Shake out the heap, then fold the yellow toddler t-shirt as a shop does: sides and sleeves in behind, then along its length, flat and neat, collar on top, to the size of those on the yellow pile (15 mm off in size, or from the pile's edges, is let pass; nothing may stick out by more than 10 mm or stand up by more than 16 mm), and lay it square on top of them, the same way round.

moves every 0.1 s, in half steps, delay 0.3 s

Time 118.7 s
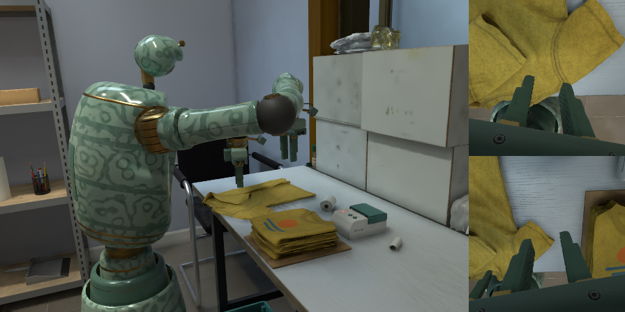C514 R538576529500600500552500414030e521530459 L499598544500600499511500401030e482554613

hold
hold
hold
hold
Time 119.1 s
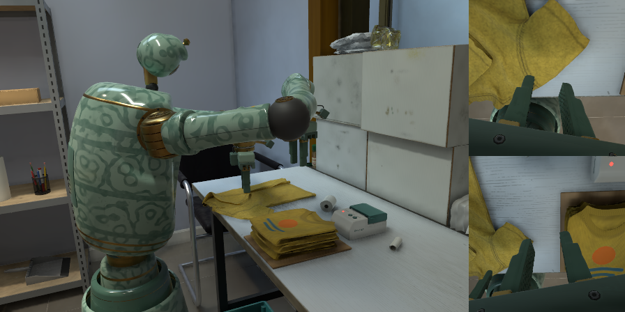C514 R543576517500600500552501414030e525530448 L504598532499600500511500401030e486554602

hold
hold
R504504512 L501500498500498500500
R511510528 L505502493500496500500
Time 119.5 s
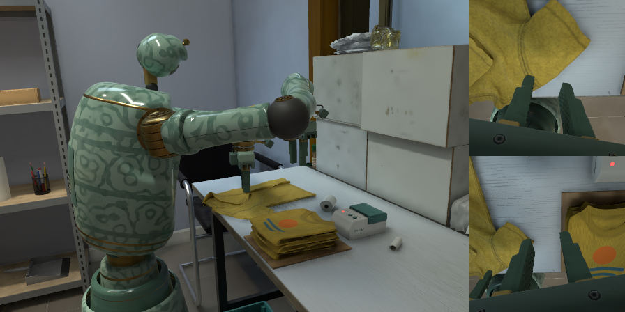C514 R543576518500600500552500414030e525530448 L504598533499600500511500401030e486554603

R517520550500502500500 L510506491500492500500
R525528568 L513508488500488500500
R529536584501502498500 L517510485500484500500
R533542592501502498500 L517512483501484498500
